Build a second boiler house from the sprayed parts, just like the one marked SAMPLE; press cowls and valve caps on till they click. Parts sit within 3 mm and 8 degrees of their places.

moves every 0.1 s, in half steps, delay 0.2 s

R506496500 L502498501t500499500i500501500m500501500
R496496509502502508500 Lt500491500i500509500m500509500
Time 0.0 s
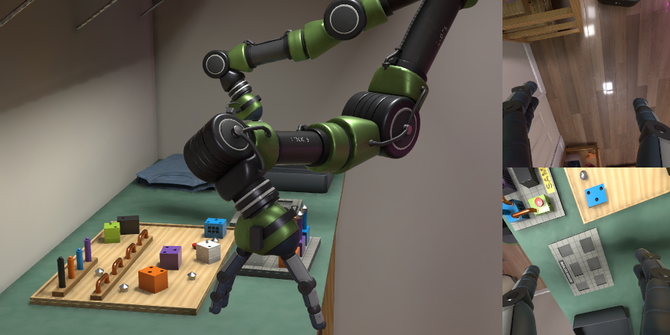C515 R495614732500600500409500540126t500425646i512574647m488574647e558527719 L504614494500600500591500460126t500575645i512426647m488426647e553561558

R483494523504502517500 Lt500488500i500512500m500512500
R467492543508506533500 Lt500489500i500511500m500511500
R456490564514508546500 Lt500489500i500511500m500511500
R468488580517510553500 Lt500489500i500511500m500511500
R493486588520512557500 Lt500489500i500511500m500511500
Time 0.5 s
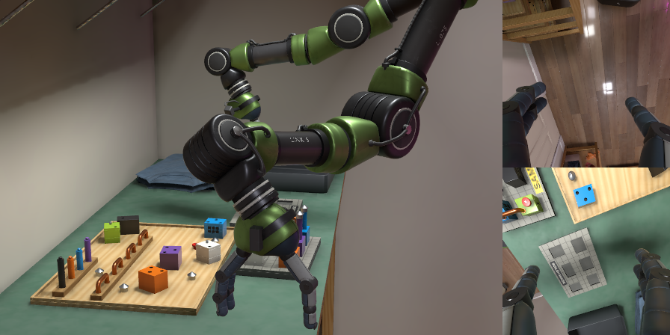C515 R491613736490599503410490542126t500425646i512574647m488574647e561533719 L504614494500600500591500460108t500563646i512438647m488438647e553561558

R520486588520514557500 Lt500489500i500511500m500511500
R557484589522516554500 Lt500494500i500503500m500503500
R598482589523520552500 Lt500491500i500507500m500507500
R634480590522522546500 Lt500496500i500504500m500504500
R658480588520524538500 Lt500496500i500504500m500504500
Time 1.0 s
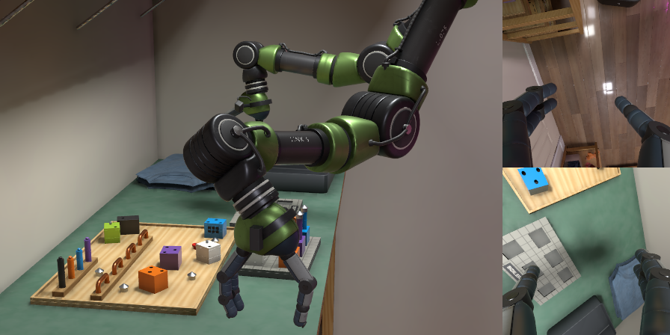C515 R489611751459590515422457545126t500425646i512574647m488574647e580555720 L504614494500600500591500460080t500549646i512452647m488452647e553561558

R665478593518526531500 Lt500492499i500506500m500506500
R663480600517530520500 Lt500479496i500515498m500515498
R654482612514532515500 Lt500496500i500504500m500504500
R643484625513534509500 Lt500507501i500497500m500497500
R634486634509534504500
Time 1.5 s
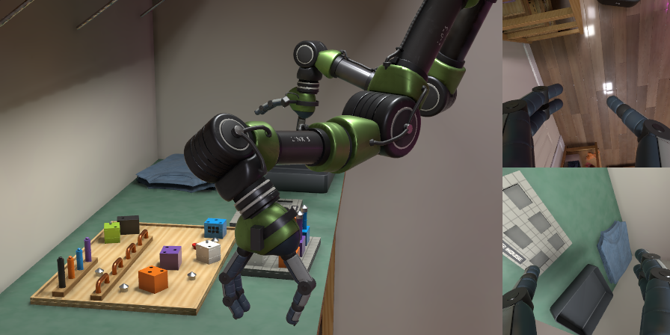C515 R519606771442573536445432549126t500425646i512574647m488574647e610574715 L504614494500600500591500460052t500533644i512463646m488463646e553561558

R629488639508534500500 Lt500508500
R634490634506534499500
R644492623506536499500
R658494603506536499500
R670496577508536498500
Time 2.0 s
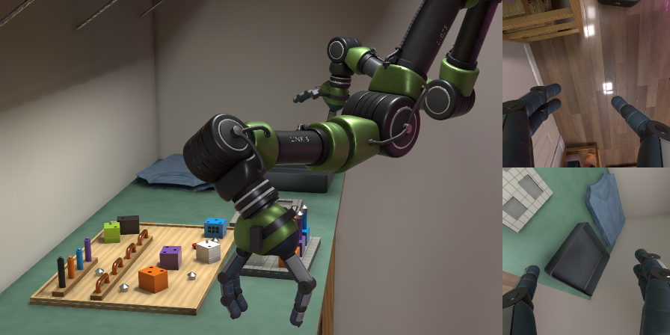C515 R545604797451570552458428556126t500425646i512574647m488574647e621576717 L504614494500600500591500460069t500544645i512458647m488458647e553561558

R678496546508534500500
R684498512508532498500
R684498477508530498500
R678498445506528499500
R664500422505526497500
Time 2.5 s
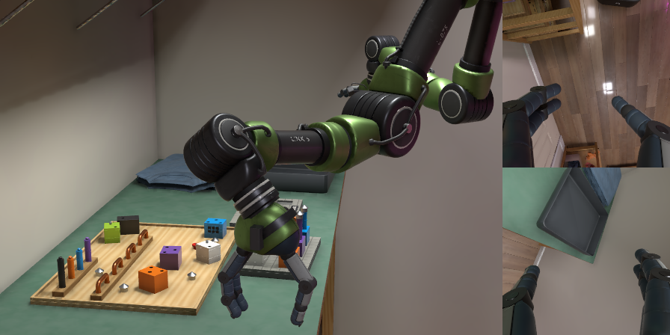C515 R578603809464567565471426561126t500425646i512574647m488574647e631578713 L504614494500600500591500460070t500544645i512458647m488458647e553561558

R648500406503524497500
R622500404501520496500
R596498414499516496500
R565498437
R538500462498506499500
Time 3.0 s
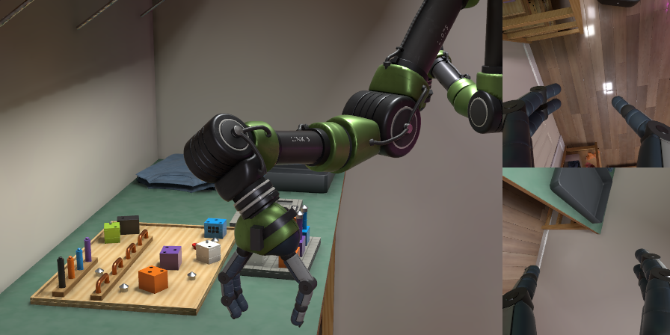C515 R606603796475566571479425562126t500425646i512574647m488574647e642580690 L504614494500600500591500460070t500544645i512458647m488458647e552561558

hold
hold
hold
hold
R502500501
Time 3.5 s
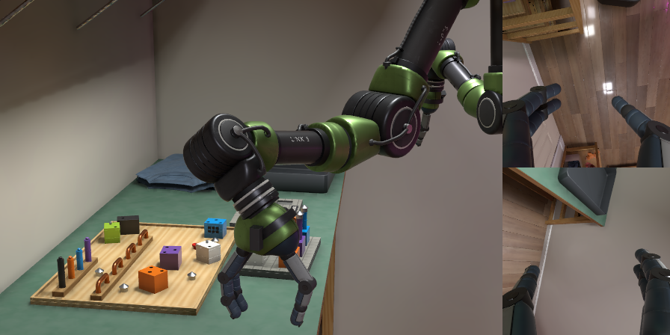C515 R614603787479567572481425564126t500425646i512574647m488574647e645578680 L504614494500600500591500460070t500544645i512458647m488458647e552561558

hold
L504496501
R505500503 L506494500
L507494502
hold
R505502503
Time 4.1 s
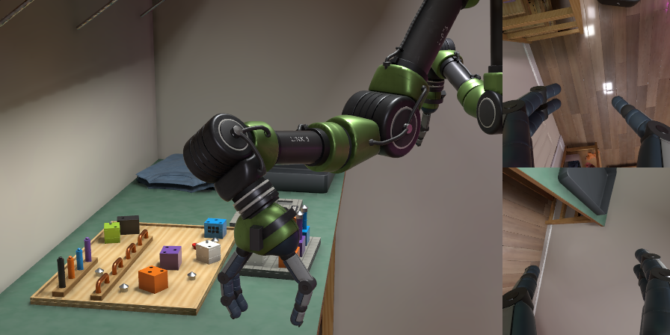C515 R614603787479567571481426564126t500425646i512574647m488574647e645578680 L504614494500600500591500460070t500544645i512458647m488458647e552561558

hold
hold
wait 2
B505499500
B513497500
R500500502 B523494500
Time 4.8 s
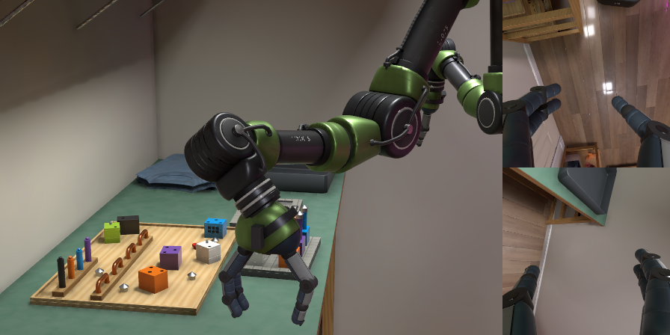C515 R614603788479567571481426564126t500425646i512574647m488574647e644579680 L504614494500600500591500460070t500544645i512458647m488458647e553561558

B532492500
B541490500
B548489499
B554487499
B558486500
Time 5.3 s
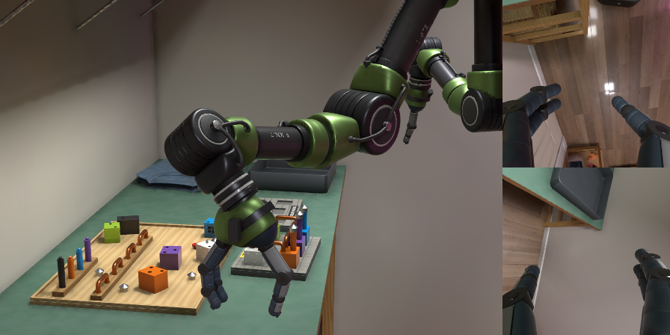C515 R604603795479567572482425564126t500425646i512574647m488574647e634579688 L494613502500600500591500460070t500544645i512458647m488458647e542561567

B560486500
B561486500
B561485499
B560485500
B556486500
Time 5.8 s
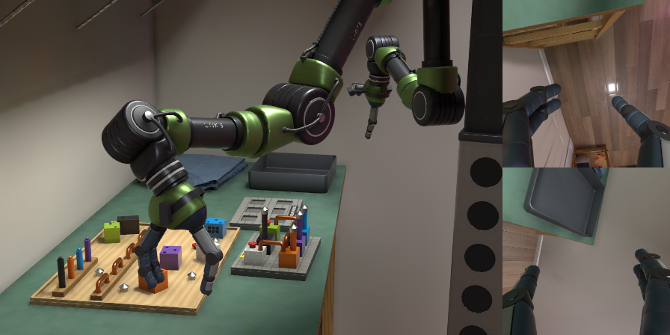C515 R582603813479567571481426564126t500425646i512574647m488574647e609579707 L471613519500600500591500459070t500544645i512458647m488458647e517561585

B551488500
B545490499
B538491499
B529493500
B519495500
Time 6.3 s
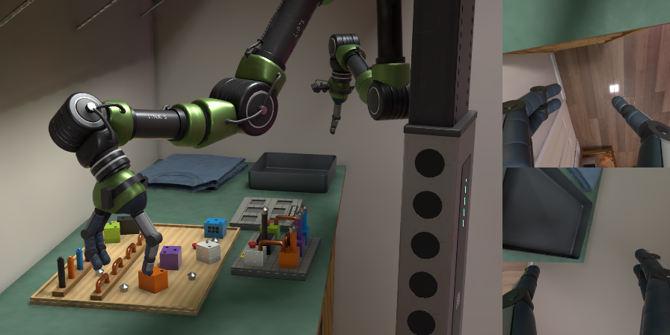C515 R558603831479567571481426564126t500425646i512574647m488574647e586578724 L447613538500600500591500459070t500544645i512458647m488458647e494561603

B509498500
hold
hold
hold
hold
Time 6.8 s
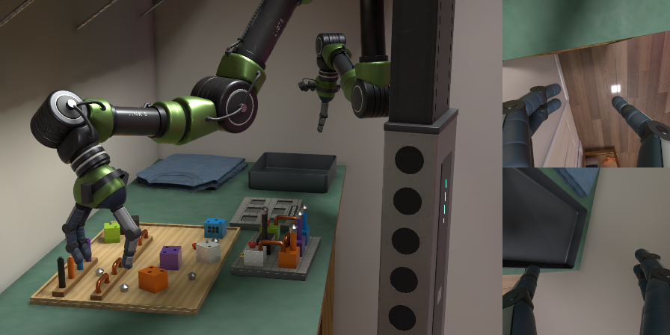C515 R549603838479567571482426564126t500425646i512574647m488574647e579578730 L438613545500600500591500459070t500544645i512458647m488458647e487561609

hold
hold
hold
hold
hold
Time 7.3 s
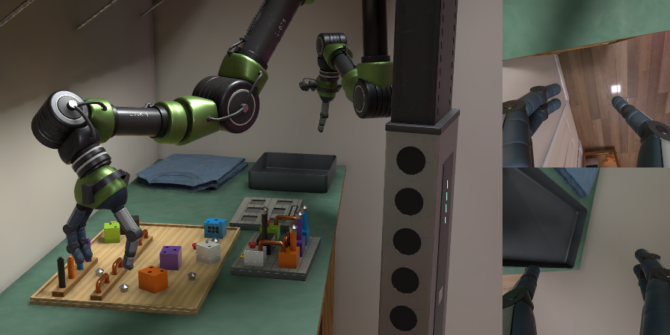C515 R549603838479567571482426564126t500425646i512574647m488574647e579579730 L438614545500600500591500459070t500544645i512458647m488458647e487561609

R504498501 L504496501
R502488501e500488502 L502486501e500488500
R500474502e500472502 L500470502e498472500
R500462502e500460500 L500458502e500460500
R502464501e500460500 L502460501e500460500
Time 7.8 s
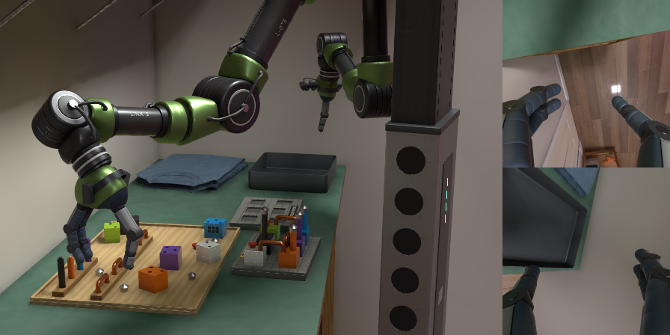C515 R549602838479567572482426564126t500425646i512574647m488574647e579578730 L438613545500600500591500459070t500544645i512458647m488458647e487561609

R504476501
hold
hold
hold
hold
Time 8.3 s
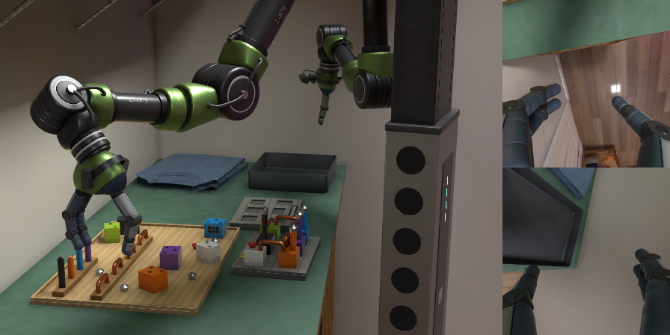C515 R549597838479567571482426564126t500425646i512574647m488574647e579572730 L438607545500600500591500459070t500544645i512458647m488458647e487555609

hold
hold
L501482506498502500500
L498470517499508502500
L487460545493522506500
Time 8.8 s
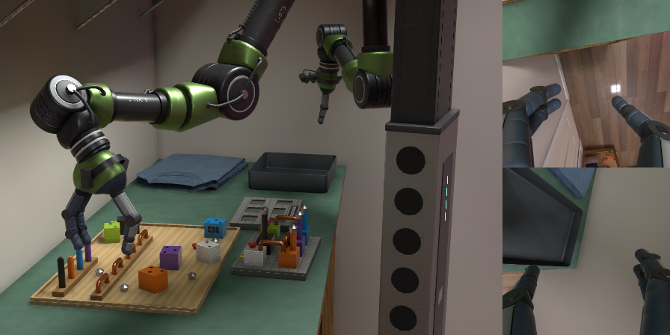C515 R549597838479567571482426564126t500425646i512574647m488574647e579572730 L438607545500600500591500459070t500544645i512458647m488458647e487555609

L476462578490536509500t500496500i500504500m500504500
L466478620488550509500t500495500i500505500m500505500
L463496654489560507500t500495500i500505500m500505500
L466514676496562501500t500495500i500505500m500505500
L472526684501560496500t500495500i500505500m500505500
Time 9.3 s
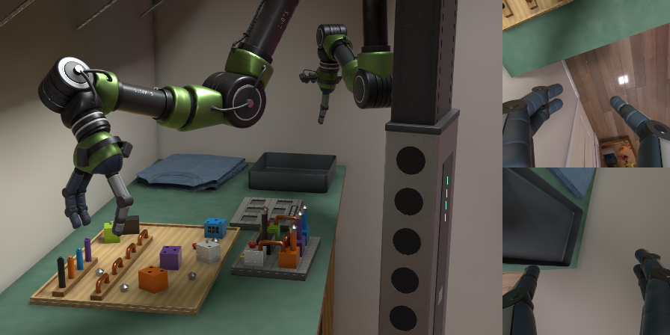C515 R549597838479567572482425564126t500425646i512574647m488574647e579572730 L434602557496600495582501442063t500541645i512461647m488461647e490560617

L483536686504558493500i500503500m500503500
L495544685506558490500t500485497i500511498m500511498
L507550684506558490500t500495499i500504499m500504499
L519556683506560492500t500501500i500499500m500499500
L533560681505564495500i500496501m500496501
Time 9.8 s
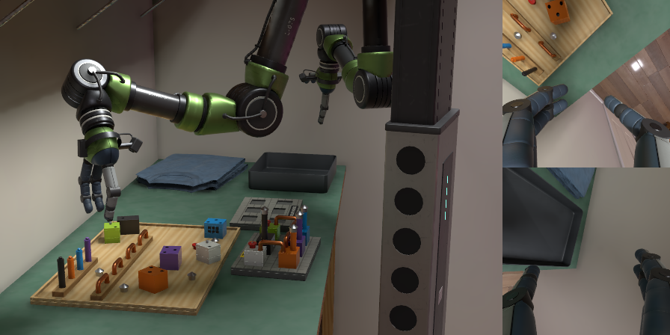C515 R549597838479567571482426564126t500425646i512574647m488574647e579572730 L429608592497600497553499415044t500530644i512469646m488469646e500569635

L545564678505568497500t500505501
L560566673504572499500t500502501
L573566667502574500500
L588566659502578500500
L599564654502580500500
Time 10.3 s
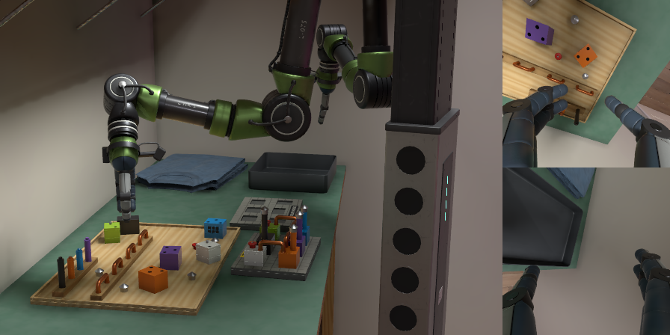C515 R549597838479567571482426564126t500425646i512574647m488574647e579572730 L436620627500600499511499401051t500535645i512467646m488467646e517573646

L615560644502584500500
L626556633504584501500
L630550614504582501500
L624548590504576501500
L596548560504558499500
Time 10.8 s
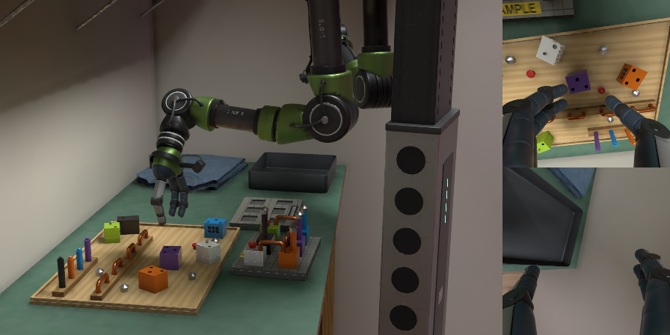C515 R549597838479567571482426564126t500425646i512574647m488574647e579572730 L456632656500600498458499409051t500535646i512467646m488467646e541573643

L563548536502538500500
L534536518502520500500
L515522509
hold
hold
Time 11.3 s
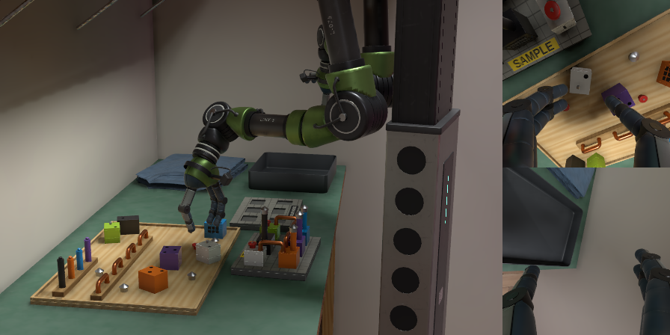C515 R549597838479567571482426564126t500425646i512574647m488574647e579572730 L471640666500600499431499427051t500535646i512467646m488467646e552570631

hold
hold
L501500498
hold
L499502496
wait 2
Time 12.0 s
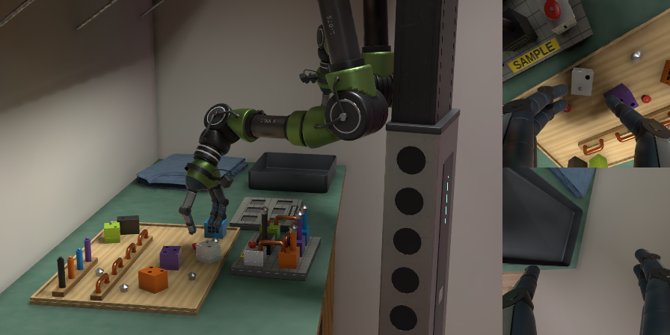C515 R549597838479567571482426564126t500425646i512574647m488574647e579572730 L471641667500600500431500428051t500535646i512467646m488467646e552570630

hold
L511514503
L518530508
L520544507
L514548505
L506548500502500500500
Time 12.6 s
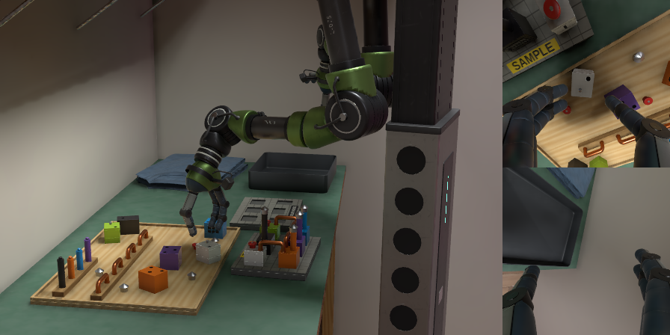C515 R549597838479567571482426564126t500425646i512574647m488574647e579572730 L471642667500600500431500428051t500535646i512467646m488467646e552570630

L502546500
L502540500
L502530500
L502518500
hold
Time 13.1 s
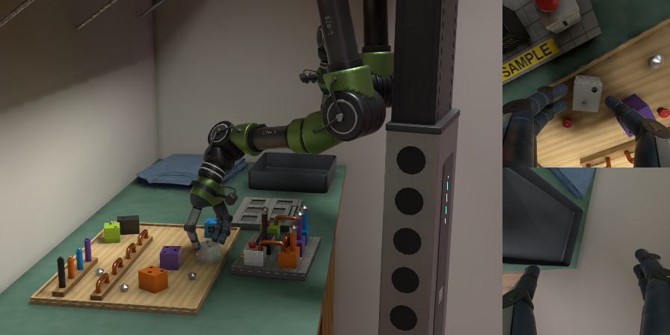C515 R549597838479567571482426564126t500425646i512574647m488574647e579572730 L473652667500600500431500428051t500535646i512467646m488467646e551570630

L500504500
hold
hold
hold
Lt500499500
